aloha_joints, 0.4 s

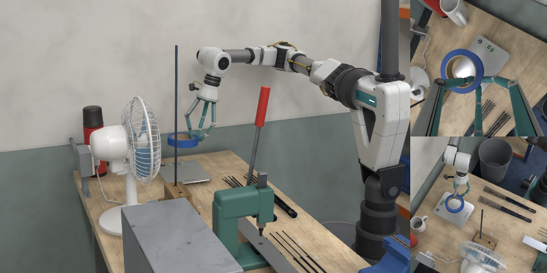R joints -35 95 47 106 -90 79 14, 511 -434 152, 29 1 -96, -95 -10 -29, 15, tips 0 -16 199, 11 7 199, -12 6 199. Torso joints 286. Base. Camera 1037 1529 816, -26 -91 -31, -96 28 -1
[-0.609, 1.663, 0.816, 1.846, -1.565, 1.379, 0.240, 0.09, 0.000, -0.016, 0.199, 0.011, 0.007, 0.199, -0.012, 0.006, 0.199, 0.286, 0.000, 0.000, 0.000]

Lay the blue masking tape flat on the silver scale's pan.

[-0.799, 1.701, 0.822, 1.814, -1.592, 1.260, 0.247, 0.00, 0.000, -0.002, 0.195, 0.004, -0.005, 0.195, -0.008, -0.003, 0.196, 0.286, 0.000, 0.000, 0.000]
